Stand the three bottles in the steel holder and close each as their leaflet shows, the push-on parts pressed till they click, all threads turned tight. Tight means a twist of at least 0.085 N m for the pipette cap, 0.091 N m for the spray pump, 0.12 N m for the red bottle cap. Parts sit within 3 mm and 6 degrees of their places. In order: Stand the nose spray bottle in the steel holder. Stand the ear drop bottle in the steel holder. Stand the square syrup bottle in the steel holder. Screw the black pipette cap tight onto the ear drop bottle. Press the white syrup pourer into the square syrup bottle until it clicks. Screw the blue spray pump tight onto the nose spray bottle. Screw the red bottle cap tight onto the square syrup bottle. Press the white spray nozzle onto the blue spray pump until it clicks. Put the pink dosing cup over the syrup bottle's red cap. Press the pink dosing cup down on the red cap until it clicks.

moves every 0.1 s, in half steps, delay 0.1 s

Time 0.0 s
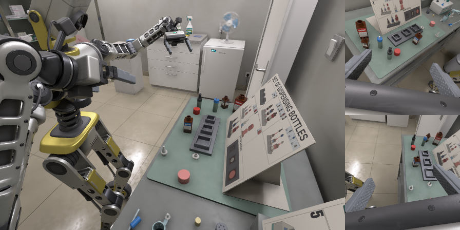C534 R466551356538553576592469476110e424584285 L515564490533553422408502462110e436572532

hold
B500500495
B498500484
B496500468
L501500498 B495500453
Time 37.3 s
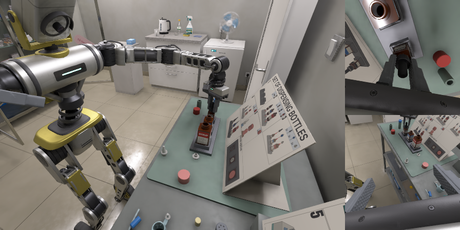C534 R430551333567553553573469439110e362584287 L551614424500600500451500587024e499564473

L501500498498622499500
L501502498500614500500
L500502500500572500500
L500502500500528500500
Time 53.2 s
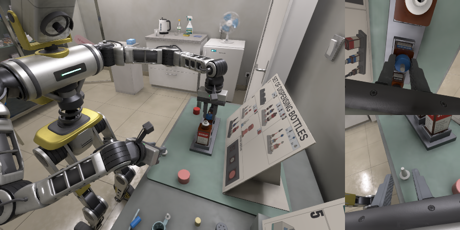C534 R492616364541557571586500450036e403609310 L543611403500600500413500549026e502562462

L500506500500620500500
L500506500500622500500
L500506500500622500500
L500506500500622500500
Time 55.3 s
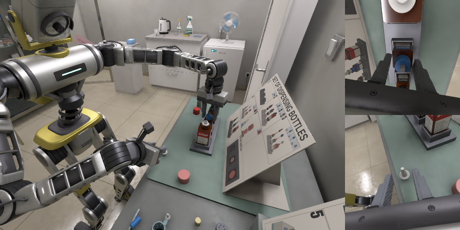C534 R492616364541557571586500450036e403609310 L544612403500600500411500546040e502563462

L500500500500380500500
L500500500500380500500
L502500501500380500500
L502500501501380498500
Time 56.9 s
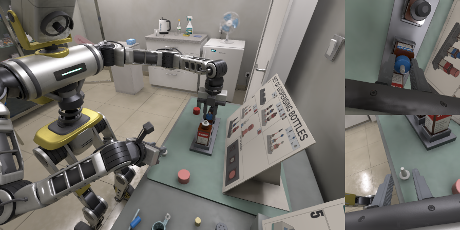C534 R492616364541557571586500450036e403609310 L544612404500600500596500472027e501566462

L500500500500508500500
L500500500500552500500
L501500498500596500500
L501500498500616500500
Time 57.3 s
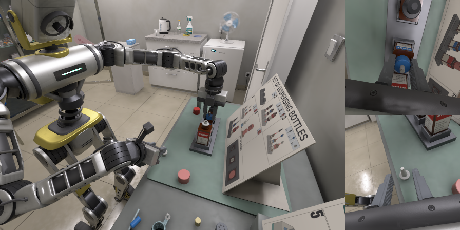C534 R492616364541557571586500450036e403609310 L544612404500600500586500449027e501566462

L500500500500620500500
L500500500500620500500
L500500500500620500500
L500500500500620500500
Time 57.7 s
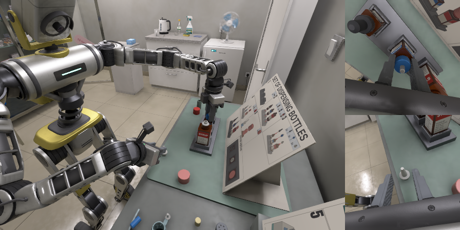C534 R492616364541557571586500450036e403609310 L544612403500600500515500401027e501565462

L500500500500620500500
L500500500500620500500
L500500500500620500500
L500500500501620498500
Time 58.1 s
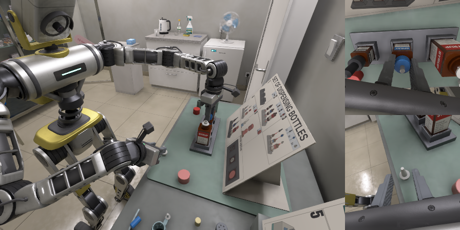C534 R492616364541557571586500450036e403609310 L544612403500600500432500427027e501564462

L500500500501620498500
L502500501500620500500
L502500501500620500500
L500500500501620498500
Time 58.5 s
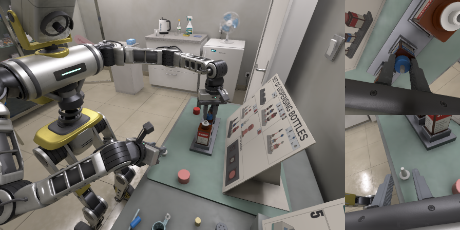C534 R492616364541557571586500450036e403609310 L544612403500600500400500507027e502563462

L500500500501620498500
L500500500500620500500
L500500500500620500500
L500500500501622498500
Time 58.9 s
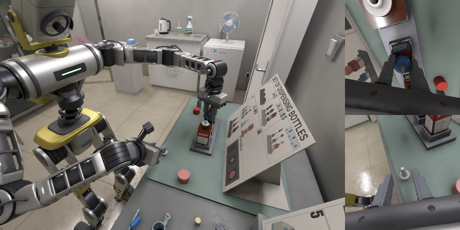C534 R492616364541557571586500450036e403609310 L543612403500600500443500582027e502562462

L502500501501622498500
L502500501500622500500
L500500500500612500500
L500502500500572500500
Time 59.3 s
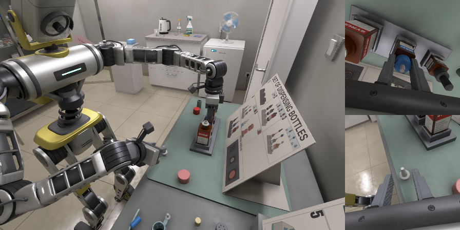C534 R492616364541557571586500450036e403609310 L544612403500600500528500596027e502562462

hold
hold
hold
L499500502502502501514
hold
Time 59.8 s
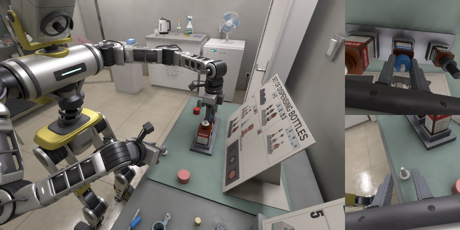C534 R492616364541557571586500450036e403609310 L544612403501600500547500588027e502562462

hold
hold
hold
hold
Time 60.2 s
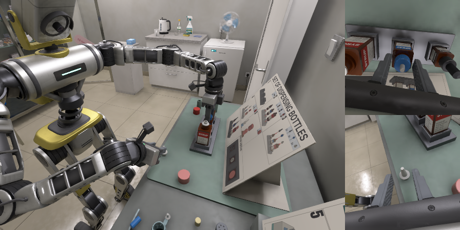C534 R492616364541557571586500450036e403609310 L544612404500600500547500588041e502562462

L500486500
L498462499
L489448507498482499500
L475450528498450499500
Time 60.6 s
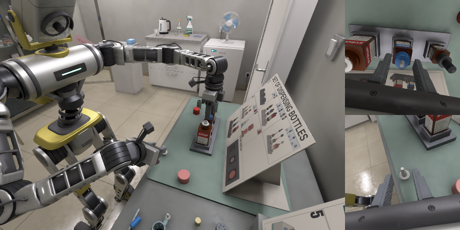C534 R492616364541557571586500450036e403609310 L543607404501600500546500589041e502560462

L463470545499424502517
L460494553499412502500
L464512556500408500500e482502564
L468518555500408500500
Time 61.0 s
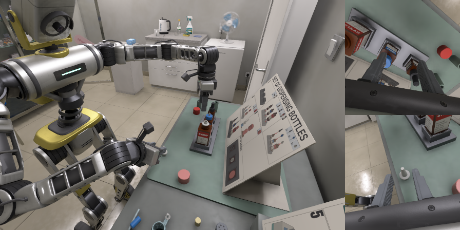C534 R492616364541557571586500450036e403609310 L536602414501600500491500600058e500558473

L475520553499406502500
L479522552499406502500
L483524553500406500500
L490524553500408500500
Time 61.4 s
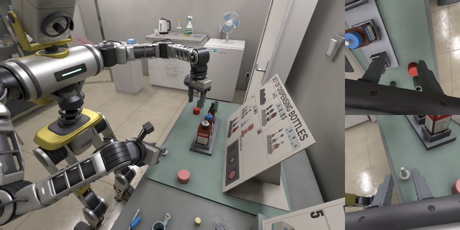C534 R492616364541557571586500450036e403609309 L531607425500600500429500571058e495560486

L495528555499408502500
L503530558499406502500
L510532556500410500500
L522532551500416500500
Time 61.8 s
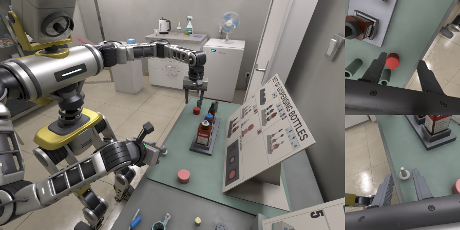C534 R492616364541557571586500450036e403609309 L530613438500600499400500509058e489562495

L527534540500428500500e493500508
L526534525500444500500
L519526514500466500500
L509514505500486500500
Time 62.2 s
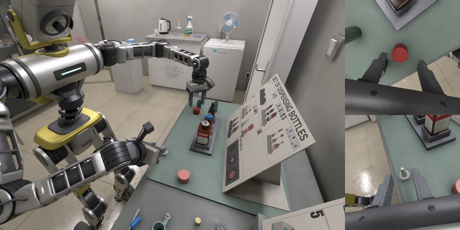C534 R492616364541557571586500450036e403608310 L536620445500600499408500461058e487562498

hold
hold
hold
hold
L500516500
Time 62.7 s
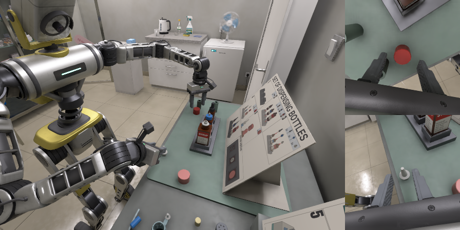C534 R492616364541557571586500450036e403609310 L536621445500600499409500458058e487563498

L500534500
L500544500
L500542500
L499532502
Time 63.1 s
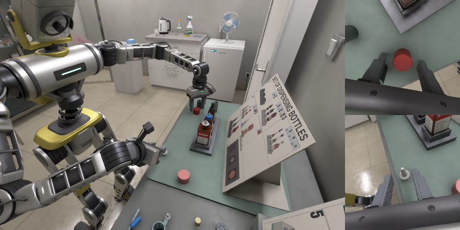C534 R492616364541557571586500450036e403609310 L536628445500600499409500458058e487564498

L499520502501500498460
L500508500500500500460
L500502500500500500462
hold
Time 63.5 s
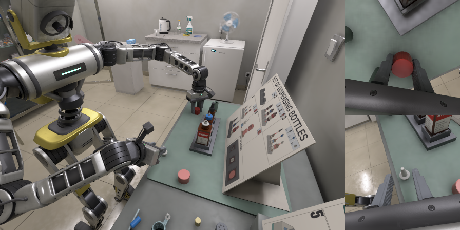C534 R492616364541557571586500450036e403609310 L536632445500600500409500459034e487566497

L500498500500498500500
L501476498500492500500
L500448492500482500500
L500428473500456500500
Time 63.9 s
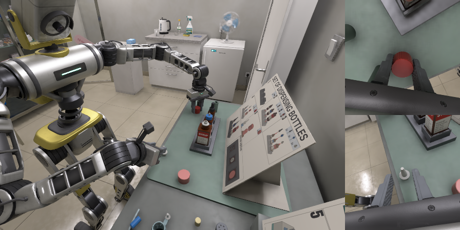C534 R492616364541557571586500450036e403609310 L536628445501600500411500455034e487565497

L500422452500430500500
L501430435500414500500
L499440429499408502500e535484448
L500452427499404502500e531486447
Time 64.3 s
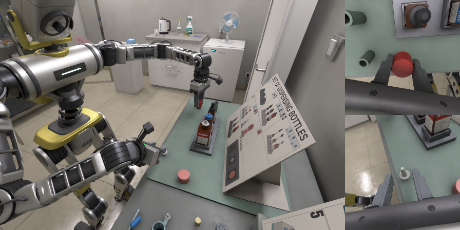C534 R492616364541557571586500450036e403609310 L536613434501600500446500416034e491563492

L502458427500404500500e531486443
L500464427500404500500
L500466427500406500500
L500466427500406500500
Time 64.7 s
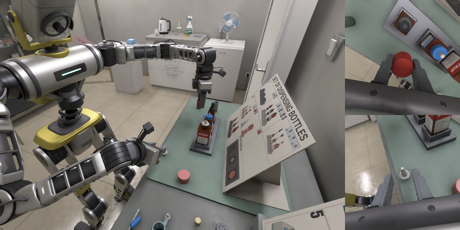C534 R492616364541557571586500450036e403609310 L536604418500600500514500401034e497560480

L501468425500404500500
L500472420500404500500
L501474416500406500500
L500478412498410499500
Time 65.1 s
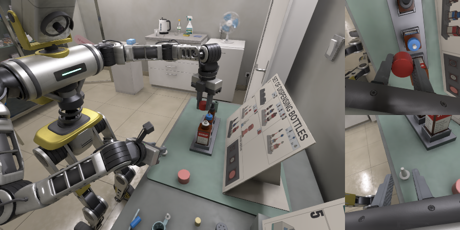C534 R492616364541557571586500450036e403609310 L536597401500600500575500434034e501557465

L500482414499418497500
L501498429501434498500
L502514448500454500500
L500514473500476500500
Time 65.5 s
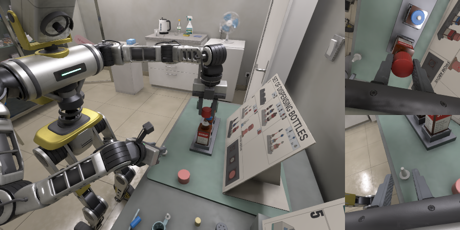C534 R492616364541557571586500450036e403609310 L536595384500600500599500483034e502555448

L500506492500492500500
L500502500498498499500
hold
hold
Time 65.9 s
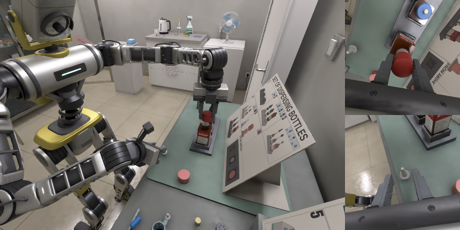C534 R492616364541557571586500450036e403609310 L536597382501600500600499491034e502555444

L500506500
L500512500
L500518500
L500518500
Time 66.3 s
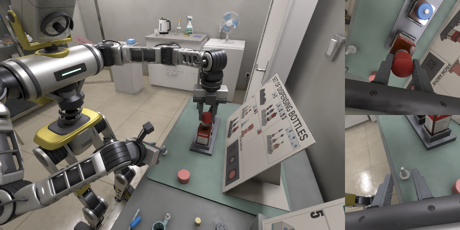C534 R492616364541557571586500450036e403609310 L536598382500600499600499491034e502556445

L499516502
L500514500
L500514500
L500512500
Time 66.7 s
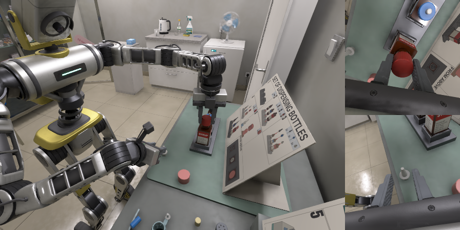C534 R492616364541557571586500450036e403609310 L536602382501600500600499491034e502558445

L500510500
L500510500
L500508500
L500504500500508500500
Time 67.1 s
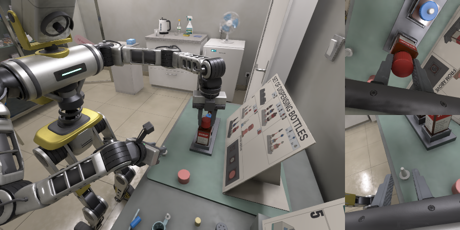C534 R492616364541557571586500450036e403609310 L536604382500600500600500490034e502559446

L500506500500550500500
L500506500502594501500
L500506500502616501500
L500506500500620500500
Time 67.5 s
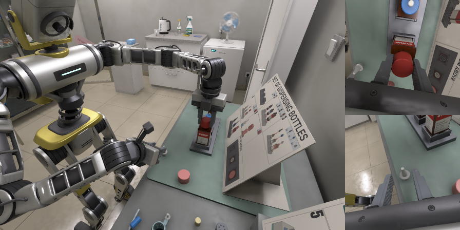C534 R492616364541557571586500450036e403609310 L536604382500600500585500447034e502559445

L500506500500622500500
L500506500501622498500
L500506500501622498500
L500506500500622500500
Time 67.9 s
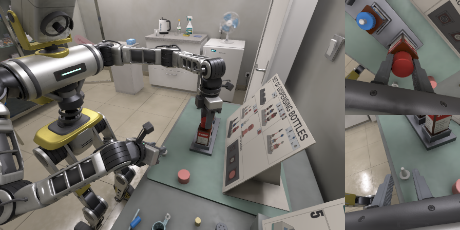C534 R492616364541557571586500450036e403609310 L536604382500600500512500401034e502558446

L502506501500622500500
L500506500500622500500
L500506500500622500500
L500506500500622500500
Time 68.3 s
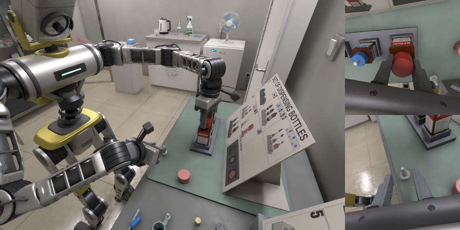C534 R492616364541557571586500450036e403609310 L536604382500600500430500429034e502558446

L500506500500622500500
L500506500500622500500
L500506500500622500500
L500506500500620500500
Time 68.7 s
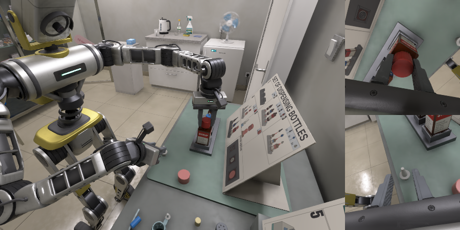C534 R492616364541557571586500450036e403609310 L536604382500600500401500511034e502557446

L502506501500620500500
L502506501500622500500
L502506501500622500500
L500506500500622500500
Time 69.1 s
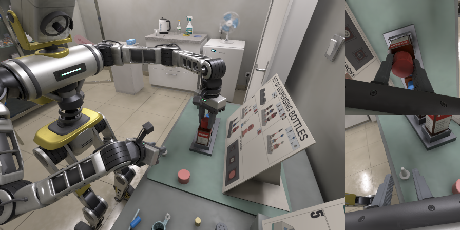C534 R492616364541557571586500450036e403609310 L536604382500600500446500584034e502557446

L502506501500622500500
L502506501500622500500
L502506501500622500500
L500506500501614498500
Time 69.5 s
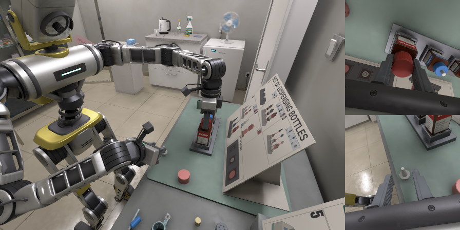C534 R492616364541557571586500450036e403609310 L536604382500600500532500595034e502557446

L500504500500572500500
L502504501500526500514
hold
L500504500
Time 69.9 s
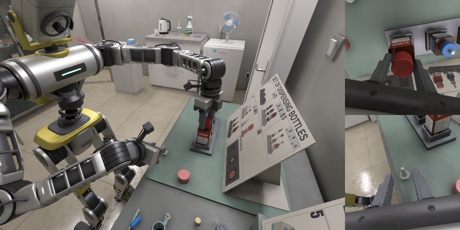C534 R492616364541557571586500450036e403609310 L536605382500600500568500573048e502556446

hold
hold
hold
L500500500500452500500
L500500500500402500500
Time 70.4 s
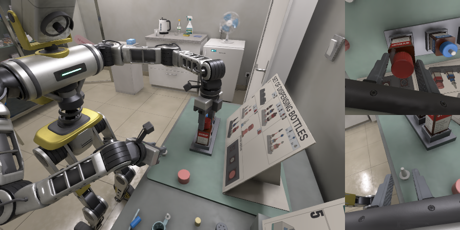C534 R492616364541557571586500450036e403609310 L536605382500600500565500576048e502557446

L500500500500382500500
L500500500500380500500
L500500500500380500500
L500500500500380500500
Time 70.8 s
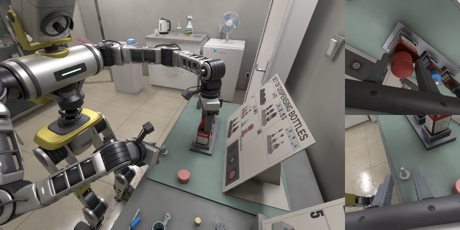C534 R492616364541557571586500450036e403609310 L536605382500600500484500599048e502557446

L500500500498380499500
L500500500498380499500
L500500500500380500500
L500500500500380500500
